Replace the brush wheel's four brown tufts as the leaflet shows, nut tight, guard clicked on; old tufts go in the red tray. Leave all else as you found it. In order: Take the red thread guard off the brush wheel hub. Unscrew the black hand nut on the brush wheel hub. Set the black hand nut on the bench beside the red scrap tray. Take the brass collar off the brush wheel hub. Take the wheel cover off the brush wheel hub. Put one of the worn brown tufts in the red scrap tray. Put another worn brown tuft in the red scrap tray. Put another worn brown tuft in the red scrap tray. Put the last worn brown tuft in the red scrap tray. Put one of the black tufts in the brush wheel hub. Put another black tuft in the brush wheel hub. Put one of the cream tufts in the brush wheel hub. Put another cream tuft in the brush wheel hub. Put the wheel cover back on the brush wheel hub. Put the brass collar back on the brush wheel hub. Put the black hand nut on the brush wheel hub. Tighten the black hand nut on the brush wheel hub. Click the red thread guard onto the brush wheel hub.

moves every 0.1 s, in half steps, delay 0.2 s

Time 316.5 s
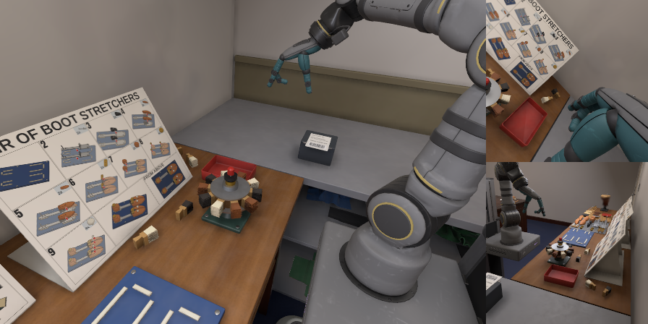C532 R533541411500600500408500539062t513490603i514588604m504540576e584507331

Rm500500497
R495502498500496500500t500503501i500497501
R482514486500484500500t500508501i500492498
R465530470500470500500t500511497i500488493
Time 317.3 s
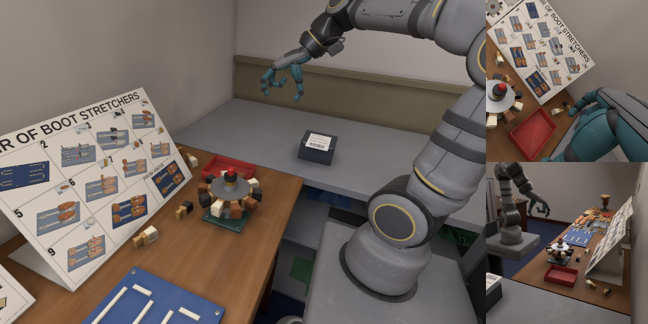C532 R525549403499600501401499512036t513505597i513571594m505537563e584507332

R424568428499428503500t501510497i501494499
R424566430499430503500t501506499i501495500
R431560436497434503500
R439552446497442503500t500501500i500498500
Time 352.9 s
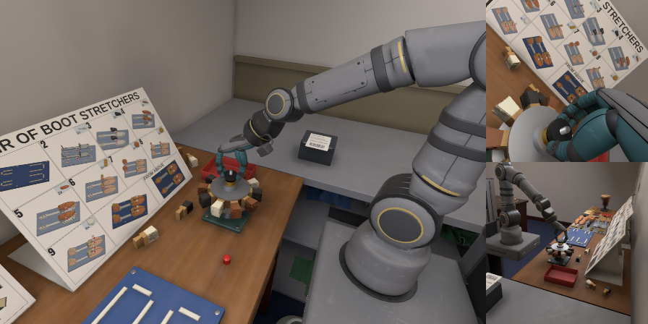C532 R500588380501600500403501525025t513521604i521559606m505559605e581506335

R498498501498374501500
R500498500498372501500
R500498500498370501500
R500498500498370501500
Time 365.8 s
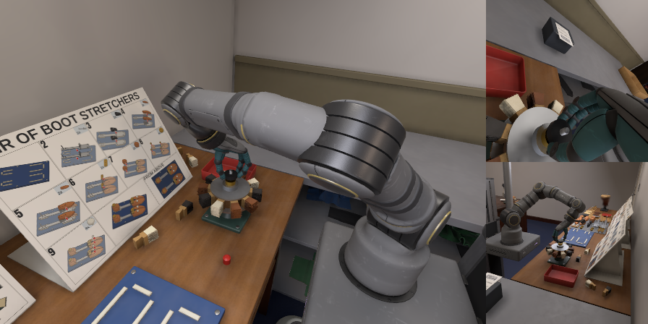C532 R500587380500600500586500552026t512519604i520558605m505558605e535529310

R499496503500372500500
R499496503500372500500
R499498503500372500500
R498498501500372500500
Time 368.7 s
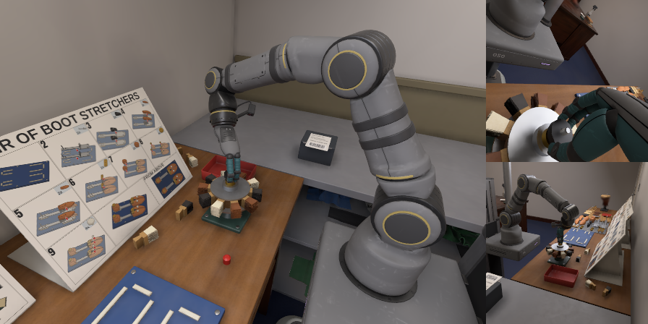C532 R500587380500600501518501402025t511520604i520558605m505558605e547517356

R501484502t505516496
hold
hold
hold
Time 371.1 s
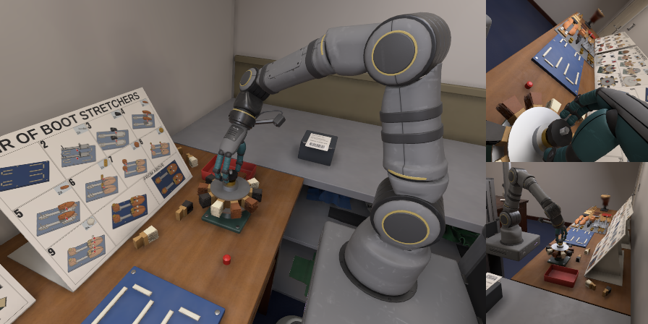C532 R500587380500600500430501429042t513512604i520567605m505567605e563509348

R501498502500604500500
R500500500501586502500t500506500i500495500m500495500
R499498503501554502500
Ri500495500
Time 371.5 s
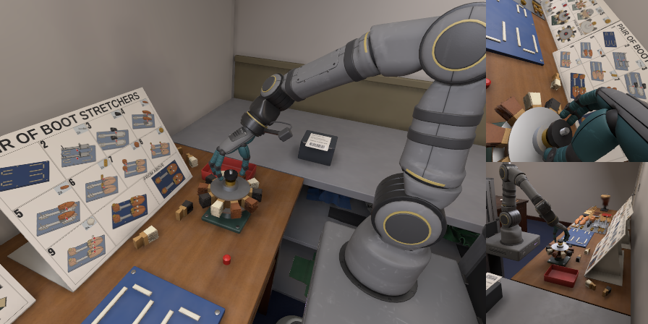C532 R500587380500600500401500485040t513513604i520566605m505566605e577506339

R499500503500506500500t500504500i500494500m500495500
Rt500504500i500494500
Ri500494500m500496500
Rt500502500i499498500m500499500
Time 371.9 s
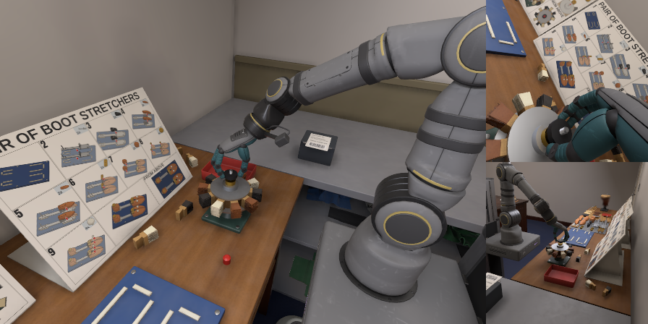C532 R500587380500600500400500495029t513518604i521559606m505560605e579506338

Rt501508499i499495499m500497499
R500500500499480498500t501514497i498493498m500494498
R500500500499444498500t501516496i499491498m500493498
R499500503500412500500t501517495i499489497m500491497
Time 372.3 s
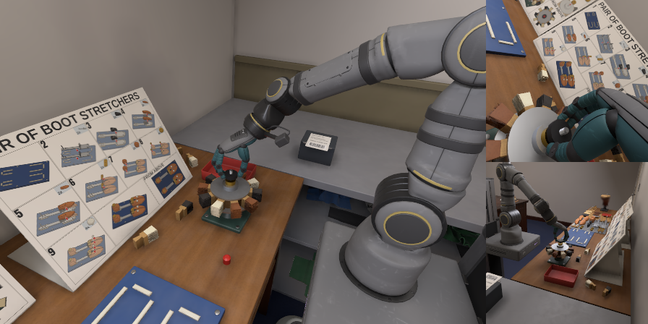C532 R500587380500600500400500492027t513519605i520558606m505559605e578506338

R499500503500398500500
R499500503500394500500t502516496
R499500503500394500500
R500500500498394501500
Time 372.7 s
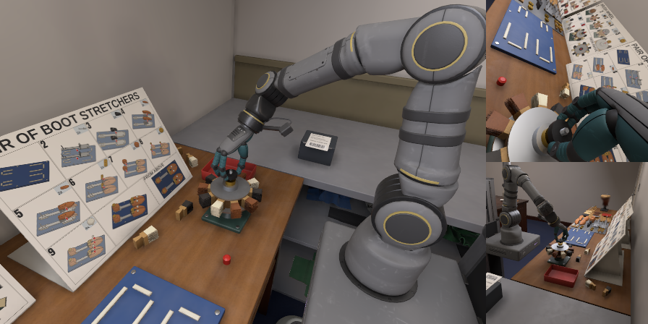C532 R500587380501600501423501437026t512520604i521557605m506559605e566508346

R500500500500394500500
R500502500500394500500
R498500501500394500500
R501500502499416498500
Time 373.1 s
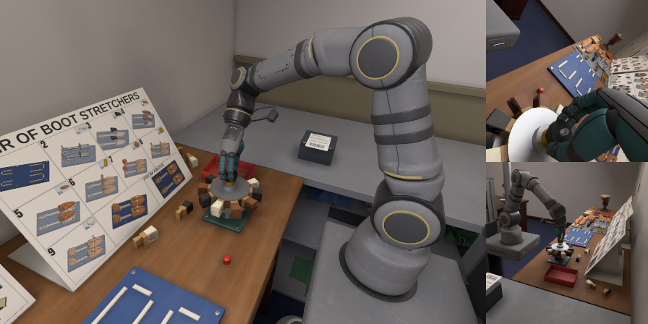C532 R500587380500600501480501402026t512519604i521557605m506559605e553513353

R501500502499452498500
Rt502514496i498492498m499493498
Rt502512498i498494499m499494499
hold
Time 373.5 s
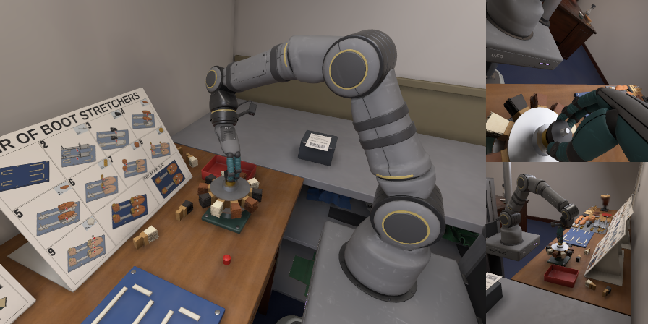C532 R500587380500600500518500402026t512519604i521557605m506559605e548517356

hold
R500494500i499493498
R500490500
R500490500
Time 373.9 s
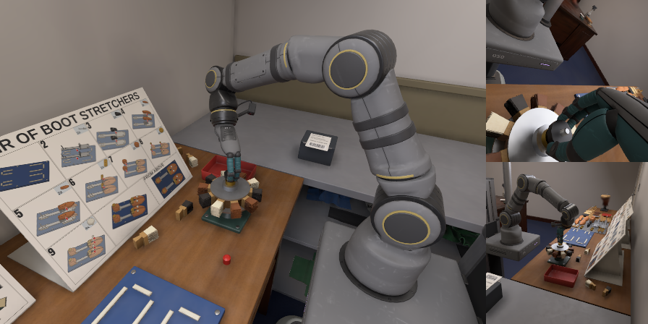C532 R500587380500600500518500402026t513519605i520557606m505558605e548517356

hold
hold
hold
R498482501
R499462503
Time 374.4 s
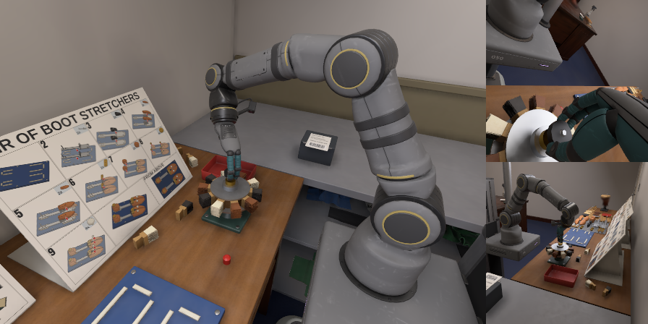C532 R500586380500600500518500402026t513519605i520557605m505558605e548516356

R501446504
R509444512500506500500
R529464538500522500500
R553490567500538500500
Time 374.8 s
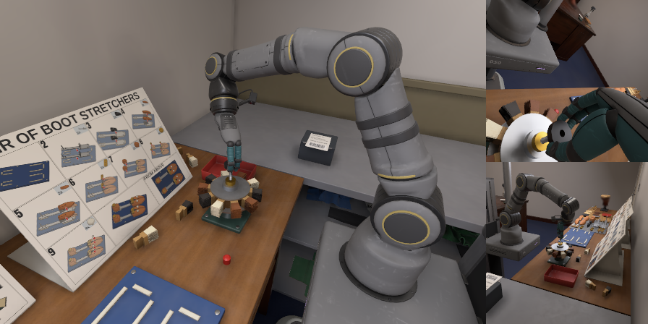C532 R500577381500600500517500401026t513519605i520557605m505558605e550515355

R569522587500548500500
R573544592500552500500
R573562592500552500500t501514497m500494498
R571570591500552500500t500513497m500495498e502516538
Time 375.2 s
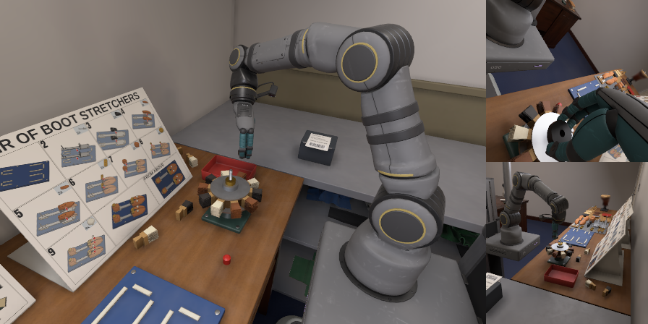C532 R511579395500600500490500401026t513519605i520557605m505558605e554515359

R569576587500550500500t501515496m500494497
R567580586500548500500t501516495i499492498m500493497
R565586580502546499500t502518495m500492497
R557592572502542499500i499491498
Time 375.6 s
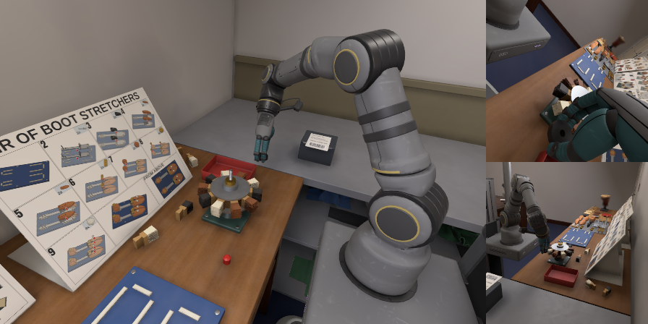C532 R524593411500600500458500409026t512519604i520557605m505558605e554519367

R544590554502532499500
R529586536500520500500
R513566518500510500500
R505548507t501513497i499493498m500494498
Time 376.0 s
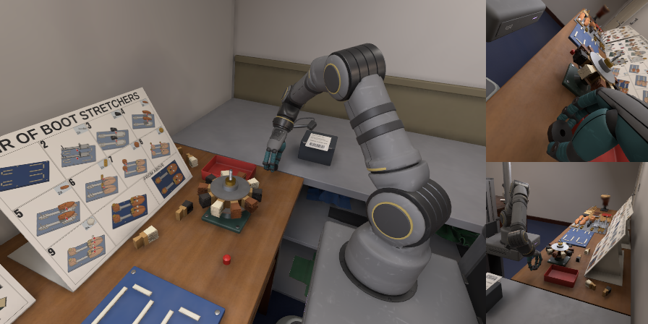C532 R533610422500600500439500420025t512520604i521557606m505558605e554526377

R501526502t500504499i500498499m500498499
Rt500499500i500501500m500501500
Rt500499500i500501500m500501500
Rt500499500i500502500m500502500
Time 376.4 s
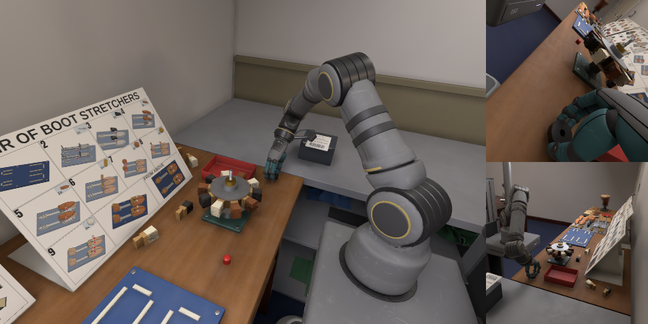C532 R534617423500600500438500422028t512518604i521558605m505559605e554529380

Rt500498500i500502500m500502500
Rt500495500i500507500m500506500
Rt500494500i499507500m500506500
Rt501496500m500504500
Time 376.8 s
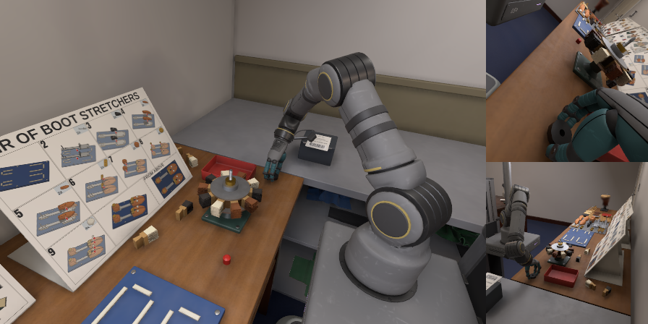C532 R534616423500600500438500422034t512516604i521561606m505562605e554529380

hold
R500494500
R499476498
R496452495t500504500i500496500m500496500
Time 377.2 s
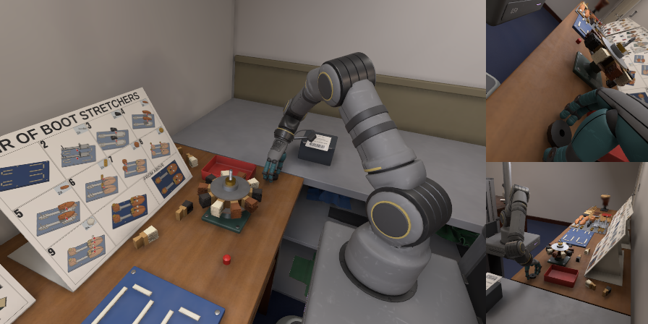C532 R534616423500600500438500422042t513512604i520567606m505566605e554529379

R485422484502502499500t500505500i500498500m500498500
R473402468500504500500t500501500m500499500e508452443
R459396447500508500500t500501500i500498500m500499500
R447400433500510500500t500506499i500496499m500497499
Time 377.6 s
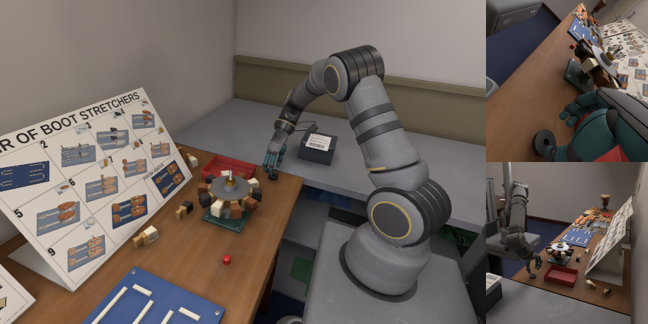C532 R532604420500600500437501422036t513515604i520564606m505564605e555522373

R439408423500512500500t499500500i500499500m500500501
R435416418498512501500t499500500m500500501
R431426413498512501500t500498500i500501500
R427436408498512501500m500499500
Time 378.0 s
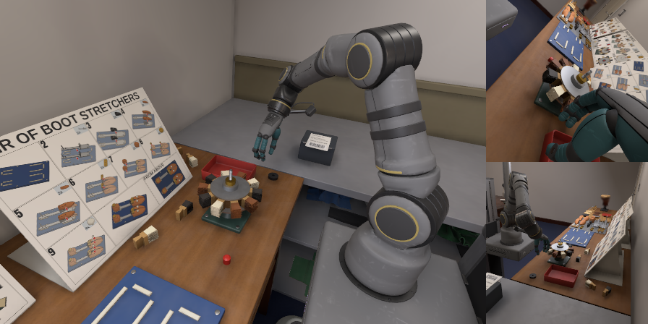C532 R521586407500600501432501427034t512516604i520563605m505563606e560513358

R422448401498512501500
R423468403498514501500
R431506413500512500500
R445540433500510500500
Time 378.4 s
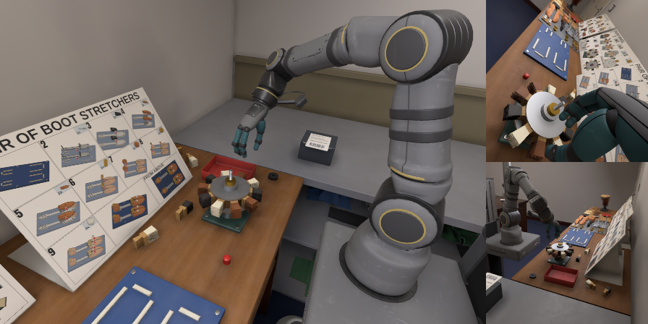C532 R507576389500600500426501433034t513516604i520563605m505563606e567508347

R469564463
R486568486
R497558499
R501540502t500503500i500497500m500495499
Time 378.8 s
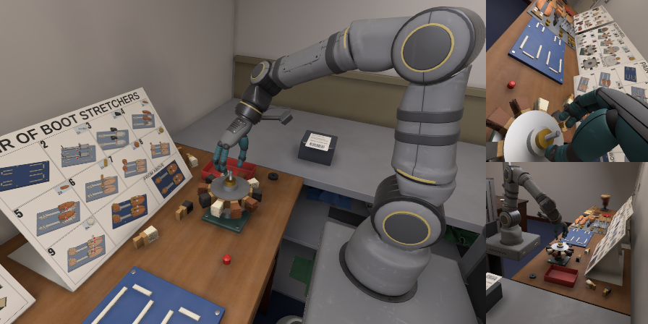C532 R500586380501600500423501436034t513516604i520563605m505563606e566508346

R501522502t500504500i500496500m500494499
Ri500496500
Rt500504500i500496500m500495500
Ri500496500m500496500
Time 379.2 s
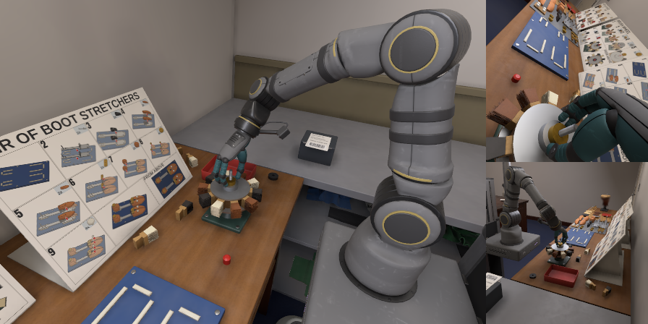C532 R500591380500600500423501436027t513519604i520559605m505557605e564509347

Rt500503500i500496500m500496500
Rt500504500i500496500m500501500
Rt500501500i500496500
Rt500502500i500499500m500498500
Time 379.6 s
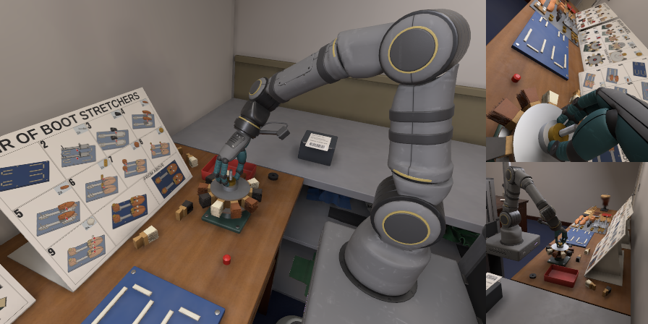C532 R500591380500600500423501436021t513521604i520555605m505555605e564509347

Rt500506499i499497499m500495499
R500496500t500505499i499498499m500496499
R500480500t501505499i499497499
R500464500t501506498m500496498
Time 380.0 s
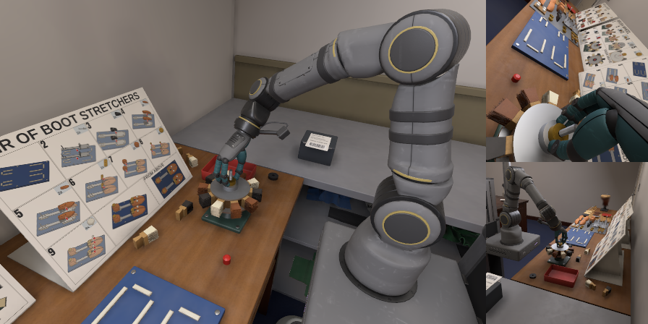C532 R500591380500600500423501436020t513522604i520555605m505555605e564508347

R501450502t501507498i500496499
R501444502t501508498
R500438500t501509498m500496499
R497444486500498500500t501510498i499495499m500495499
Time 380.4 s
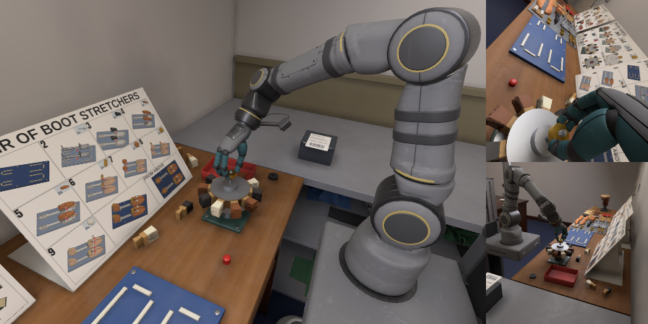C532 R500583380500600500423501436019t513523604i520555605m506555605e567508345

R492466450500490500500m499494498
R484494414500480500500i499494498
R480526392500474500500t501512497i499493498m500493498
R478550386500474500500t501509498i499495499m500495499
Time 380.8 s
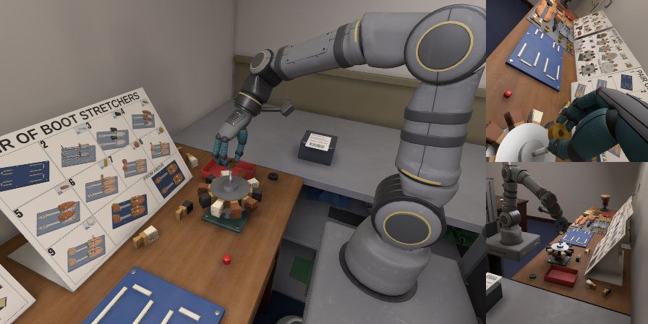C532 R499576372500600501427501432019t513523604i520554605m505554605e571507342

R479566388499476498500
R481572389497476499500t501510498m500495498
R481578394498476501500t501511497i499494498
R483584399500478500500t501512497i499493498m500494498
